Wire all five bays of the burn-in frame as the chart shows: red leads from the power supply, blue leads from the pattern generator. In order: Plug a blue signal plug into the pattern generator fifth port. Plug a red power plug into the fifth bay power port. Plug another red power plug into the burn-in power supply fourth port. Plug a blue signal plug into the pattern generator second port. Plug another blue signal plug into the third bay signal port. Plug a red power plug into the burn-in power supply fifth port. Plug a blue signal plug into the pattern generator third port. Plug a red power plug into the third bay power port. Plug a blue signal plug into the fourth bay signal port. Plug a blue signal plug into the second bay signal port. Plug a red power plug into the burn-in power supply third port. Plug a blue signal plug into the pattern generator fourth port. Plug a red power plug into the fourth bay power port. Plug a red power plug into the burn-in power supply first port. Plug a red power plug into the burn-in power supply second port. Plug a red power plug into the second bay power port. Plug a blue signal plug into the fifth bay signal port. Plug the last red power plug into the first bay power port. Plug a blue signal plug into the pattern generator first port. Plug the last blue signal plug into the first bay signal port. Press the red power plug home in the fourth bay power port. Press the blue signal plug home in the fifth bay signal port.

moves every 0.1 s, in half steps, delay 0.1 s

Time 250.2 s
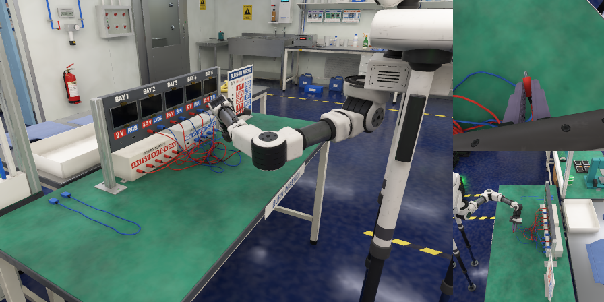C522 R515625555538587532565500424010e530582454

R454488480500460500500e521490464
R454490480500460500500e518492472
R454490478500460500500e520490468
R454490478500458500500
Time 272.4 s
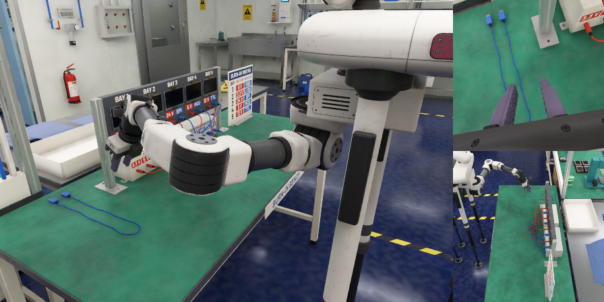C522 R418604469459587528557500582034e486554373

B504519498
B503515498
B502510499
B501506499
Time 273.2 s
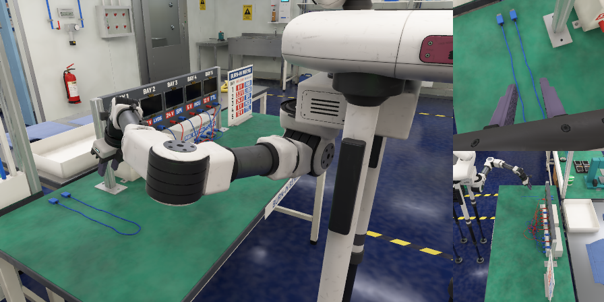C522 R413604464459587529557500582034e481554368

hold
R491512505
R478528511500498500500
R461552523500496500500
R444568531500494500500
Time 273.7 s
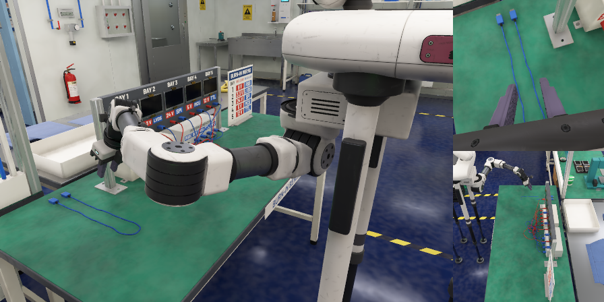C522 R411607465459587528557500582034e478557371

R433576540500494500500e453538557
R424572545500494500500e451534566
R415556550500494500500e452530575
R409540553e453532583
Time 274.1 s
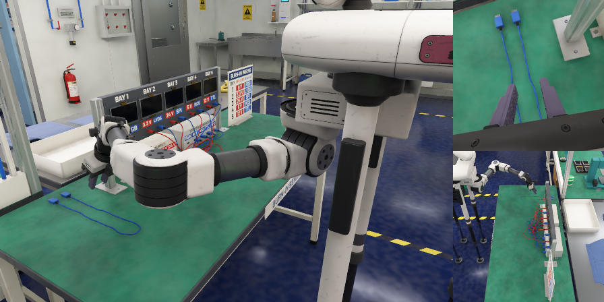C522 R397622473458587526553500585034e468564384

R402520556502498502500e457524589
R402510558502498502500e457520601
R402504558e462520608
R408508557e468518611
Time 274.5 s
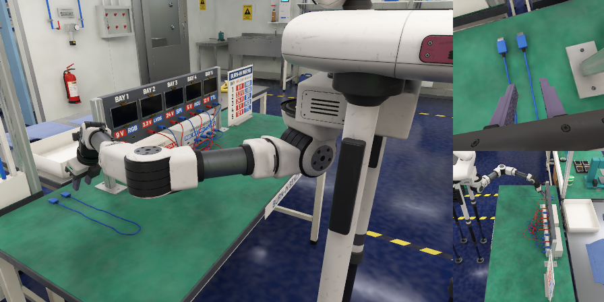C522 R378626484458587526552500585034e460569403

R424520545500498502500
R441532535
R461538523
R474534515
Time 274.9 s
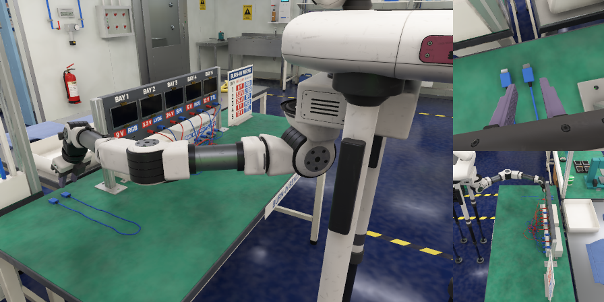C522 R364631493458587525551500586034e457574421

R487520506
R496506501
R500500500
hold
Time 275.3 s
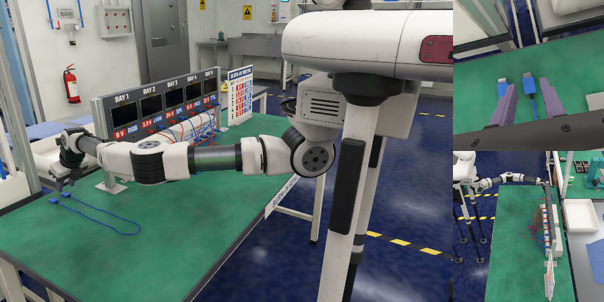C522 R362634494457587526551500586034e457576423

hold
R498512500
R496524500
R494530499
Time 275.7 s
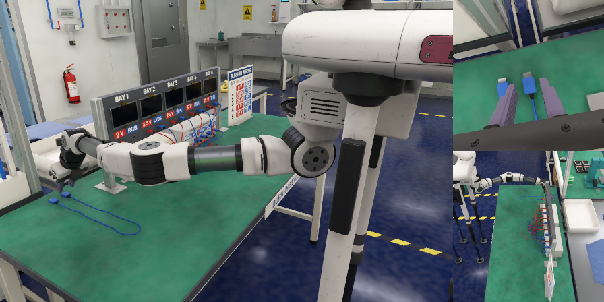C522 R361637494457587526551500586034e457577423

R496528501
R496524501
R498520502
R498512500
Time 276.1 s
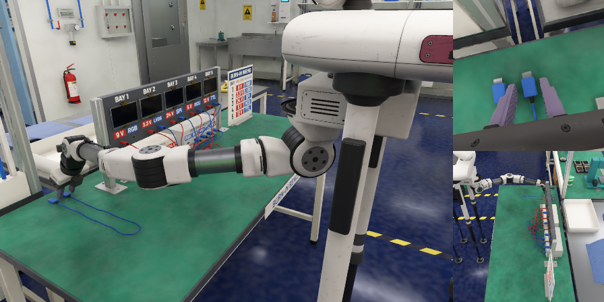C522 R360642494457587526551500586034e457580425

R500504500
hold
R500502500500500500475
hold
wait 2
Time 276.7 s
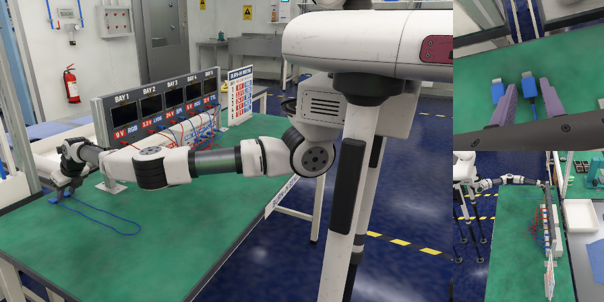C522 R360642494457586526551500586034e457580425

hold
hold
hold
hold
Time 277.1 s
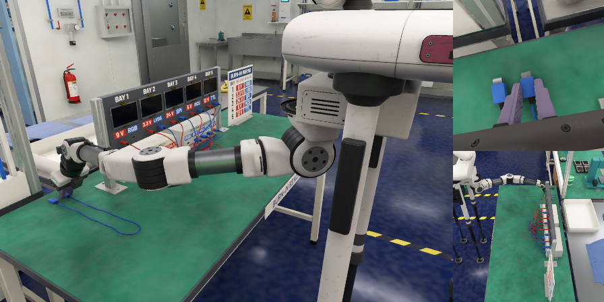C522 R360642494457586526551500586019e457580425

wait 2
R506488497
R515472492e500478470
R531448482e501464444
R548438472e503456426
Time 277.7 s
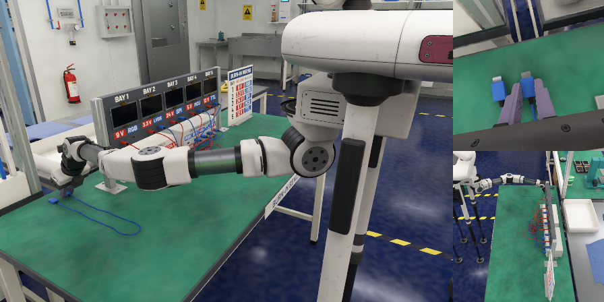C522 R362639493457586526551500586019e457577420

R570448458e512460403
R585470446e522468390
R596482441e533478385
R600486442
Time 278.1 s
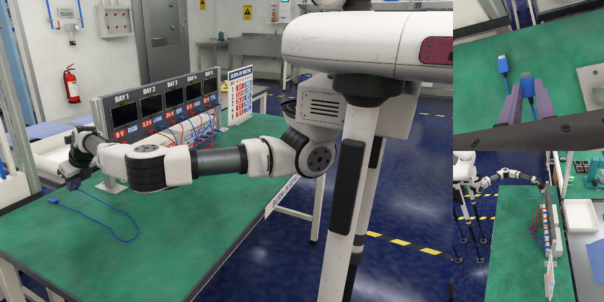C522 R377630485456586526551500586019e462570399

R603482452e540476408
R605478469e538472424
R606470493e529468449
R605460517e517464474
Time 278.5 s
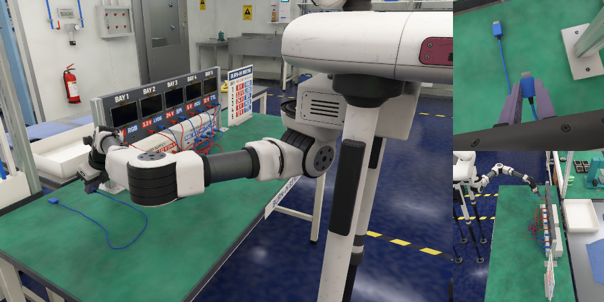C522 R397626476456586526551500586019e469565383

R602458535e507468495
R599456543e501466506
R597456546e496468516
R597456548e493466523
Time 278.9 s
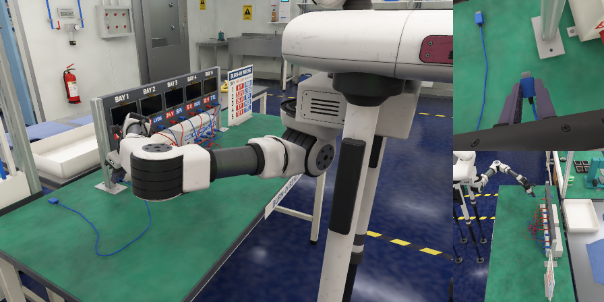C522 R417617483456586526551500586019e470558383

R594460556e488466533
R591464562e482470546
R584470573500502498500e476472563
R579476580e472478575
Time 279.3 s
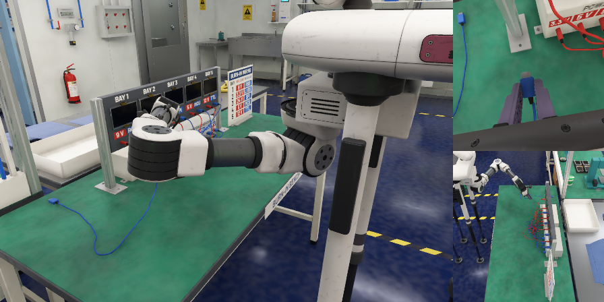C522 R436610494456586526551500586019e467552391

R569482591e470480593
R564490597e471486603
R560494600e476488612
R558494600e482490613
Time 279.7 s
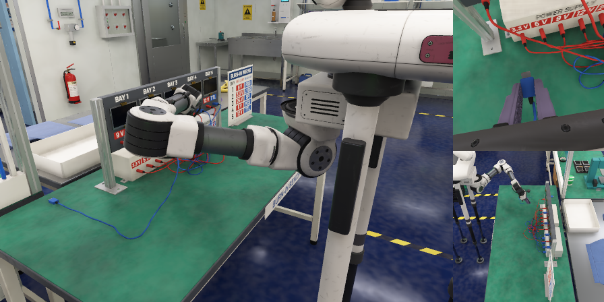C522 R449606512457587526551500586019e461548411

R558494600e490492616
R558494600e496494614
R558496600e504498615
R558494600e510498614
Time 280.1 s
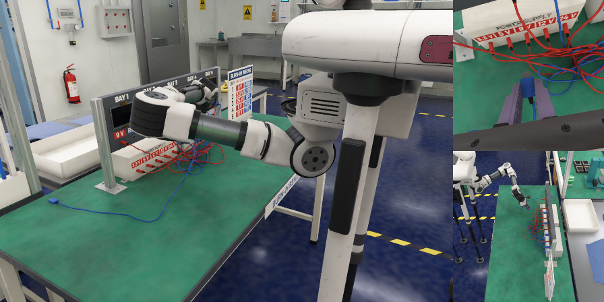C522 R460605532457586525551500586019e460547434

R558494600500500498500e516500611
R556494600e525500610
R550496597e529504604
R545496594e532506597
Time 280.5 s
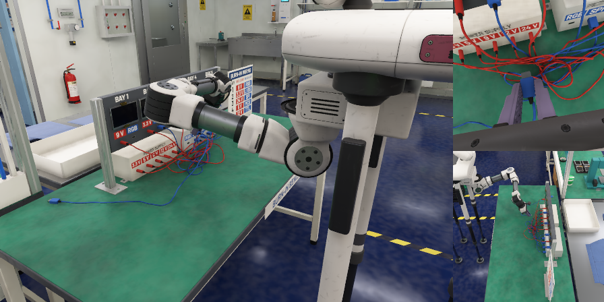C522 R472604552457587525551500586019e465547456

R533498587e533508587
R522500579e533510575
R513502576e532514566
R507504573e533512561
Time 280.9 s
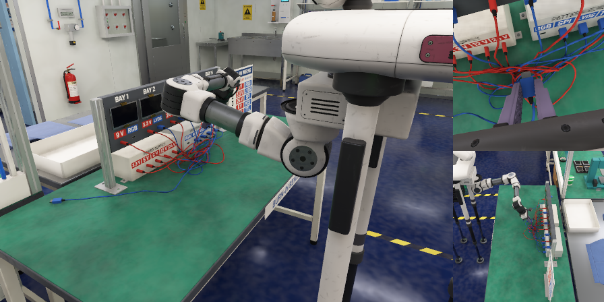C522 R478604569457587525551500586019e471549472

R504504563
R504502547
R503500525
R501500508
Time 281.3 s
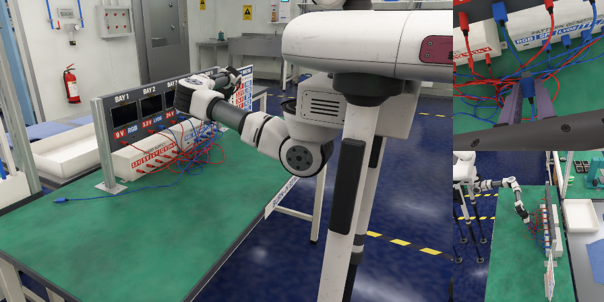C522 R479605581457587525551500586019e476551480

hold
hold
R500502500
R498516504
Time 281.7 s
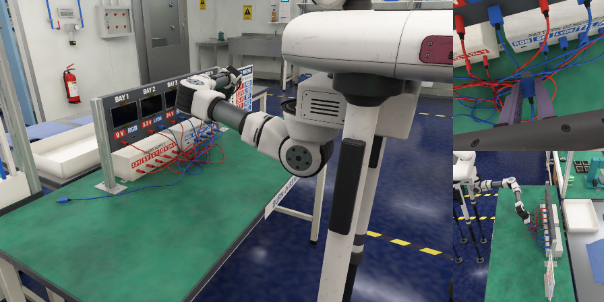C522 R479605581457587526551500586019e476551480

R493532507
R489552511
R482558514e501528510
R473550519e504524513
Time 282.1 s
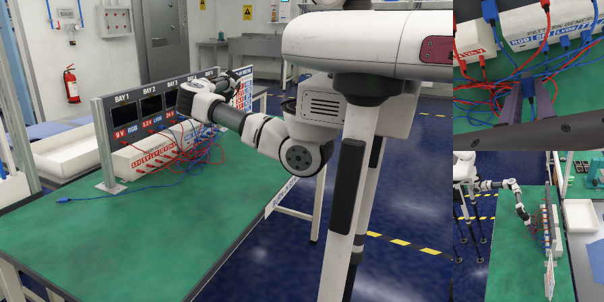C522 R477610582457587525551500586019e476555481

R465532524502498500500e506518513
R461518523
R461508523
R461504519
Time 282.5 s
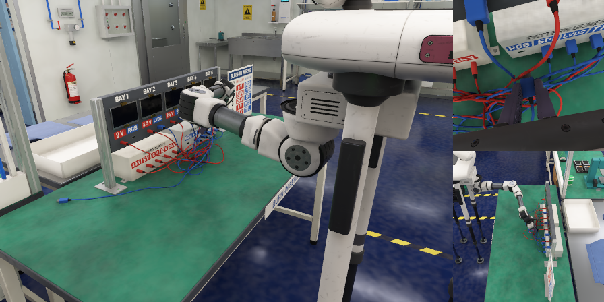C522 R470619587457587525550500586019e478560484

R466502518
R468502514
R472500513
R481500508
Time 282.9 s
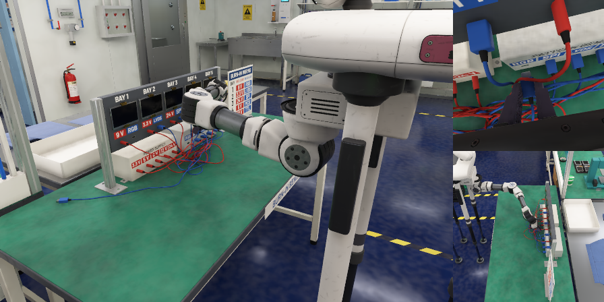C522 R464619590457587525550500586019e479562486

hold
hold
hold
hold
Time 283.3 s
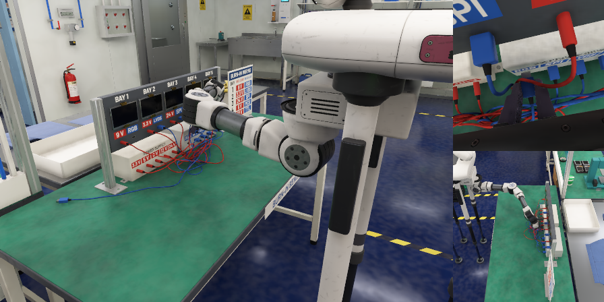C522 R462619591457587526550500586019e479562486

R500514500
R500528500e500508500
R500544498e500512502
R500548498
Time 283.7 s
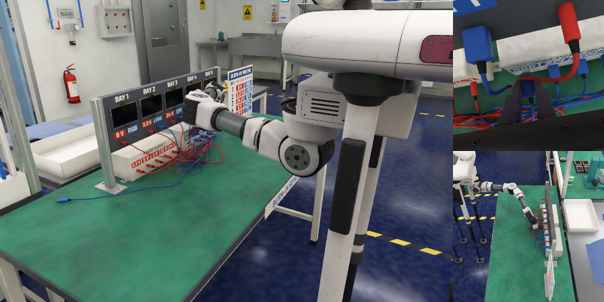C522 R462623591457586526551500586019e479563487

R500548496
R499544496
R497536496
R496528498
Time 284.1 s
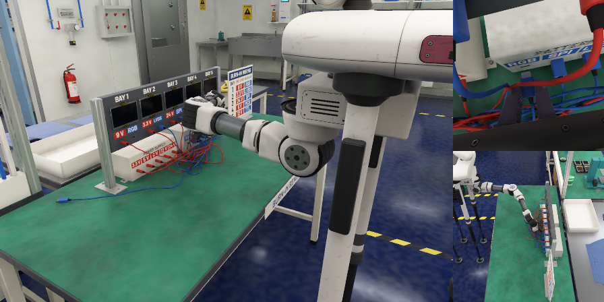C522 R462632590457587525550500586019e478568486

R498516498
hold
hold
hold
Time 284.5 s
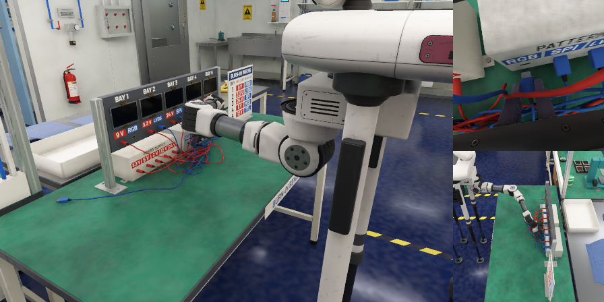C522 R462634590457587526551500586019e478569486

R498502504500502504500
R495504505501502506500
R493504507501502506500
R489504507
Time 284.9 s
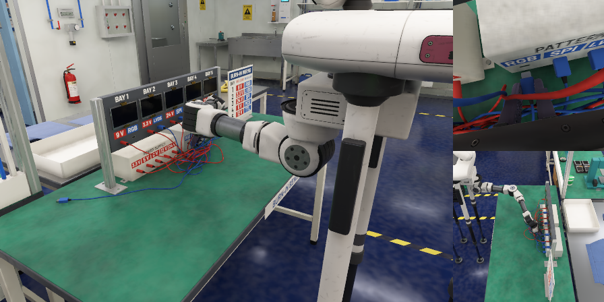C522 R461634591455585526551501586019e479569487

R487502508
R487500508
R487500508
R485502508
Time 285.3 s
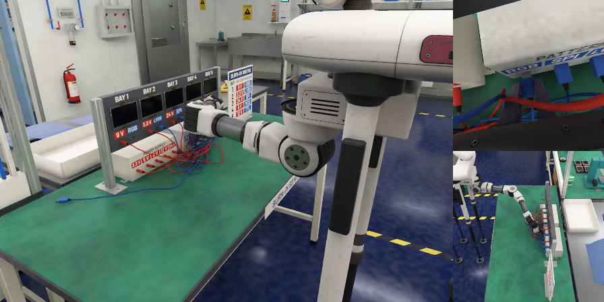C522 R459634592455585526552501586019e480570488

R485502510
R480502512
R480502512
R478502513
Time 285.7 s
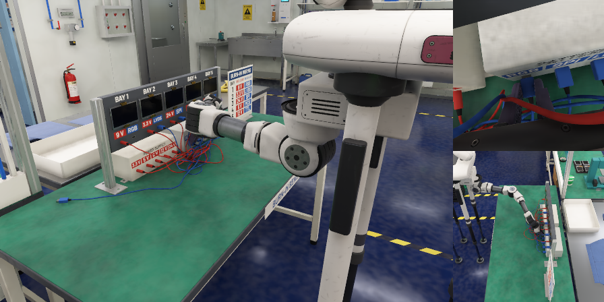C522 R458634593455586526551501586019e481570489

hold
R485502508
R493502505
R500502500e493492493
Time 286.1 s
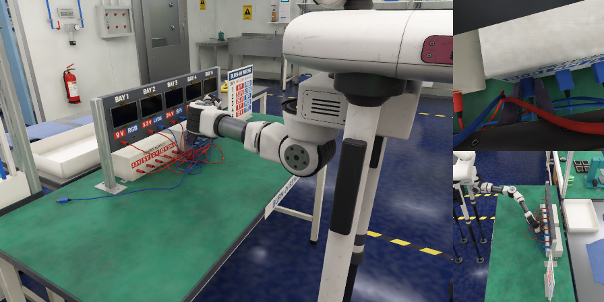C522 R457634593455586525551501586019e481571489

hold
R500502500
hold
hold
R500502500500500500510
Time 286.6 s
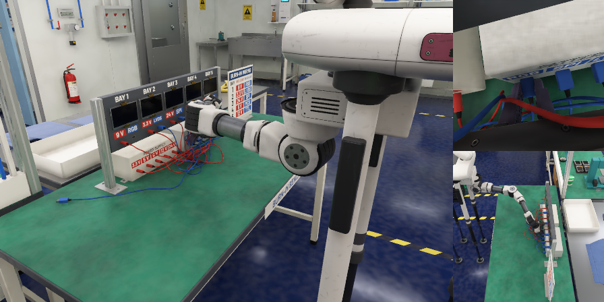C522 R457634593454585527551501586019e480570489

R500502500500500500506
hold
hold
hold
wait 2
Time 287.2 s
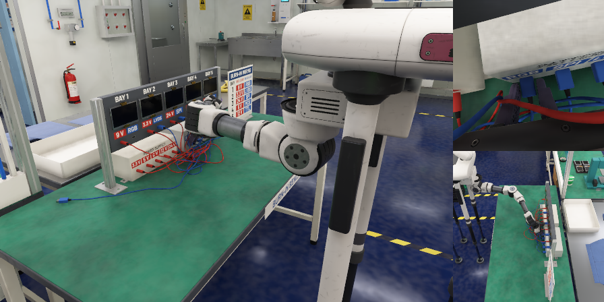C522 R458635593454585526551501586025e480570489

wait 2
R504488497
R511476493
R520464488
R526460487
R533446482e490464485
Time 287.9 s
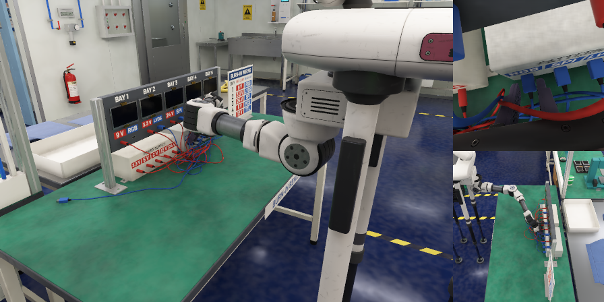C522 R460630591454585527551501586025e479566486

R539436479e490454481
R544428473e490454481
R546428473e494454483
R546428473e496454483
